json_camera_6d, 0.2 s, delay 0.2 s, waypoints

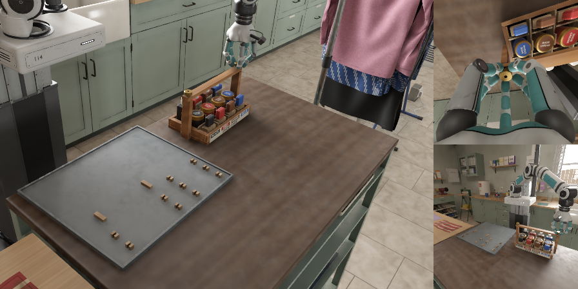R 78 -298 1537, -9 82 57, -97 -21 14, 27, tips 0 -21 147, 21 -7 147, 13 18 147, -13 17 147, -21 -7 147. Base. Camera 1683, 9 -82 -57
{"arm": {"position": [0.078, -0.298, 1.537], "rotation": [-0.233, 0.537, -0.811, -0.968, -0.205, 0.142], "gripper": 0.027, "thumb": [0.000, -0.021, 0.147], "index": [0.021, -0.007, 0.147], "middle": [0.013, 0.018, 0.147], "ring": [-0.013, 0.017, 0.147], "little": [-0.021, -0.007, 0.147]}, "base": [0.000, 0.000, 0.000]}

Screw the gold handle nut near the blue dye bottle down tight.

{"arm": {"position": [0.078, -0.299, 1.537], "rotation": [-0.240, 0.535, -0.810, -0.966, -0.212, 0.147], "gripper": 0.008, "thumb": [0.000, -0.017, 0.147], "index": [0.014, -0.004, 0.147], "middle": [0.010, 0.013, 0.147], "ring": [-0.010, 0.013, 0.146], "little": [-0.014, -0.005, 0.147]}, "base": [0.000, 0.000, 0.000]}
